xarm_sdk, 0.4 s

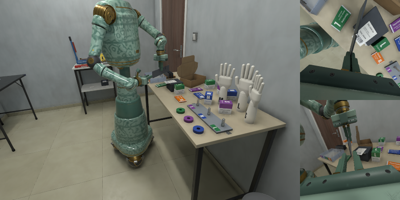R 296 -154 170, 32 95 1, 95 -32 1, 20. L 346 -6 190, 1 -1 -100, 95 -32 1, 2. Base. Camera 718 -1253 525, -33 84 -43, 94 34 -5
right.set_servo_cartesian([295.6, -154.4, 170.2, 54.4, -89.4, -163.1])
right.set_gripper_position(152)
left.set_servo_cartesian([346.3, -5.7, 189.7, 179.3, 0.2, 71.1])
left.set_gripper_position(18)
base.move(0.0, 0.0, 0.0)

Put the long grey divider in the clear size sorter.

right.set_servo_cartesian([295.7, -171.0, 183.8, 52.2, -89.4, -164.2])
left.set_servo_cartesian([339.5, 6.5, 186.4, 177.1, 0.3, 78.1])
left.set_gripper_position(0)
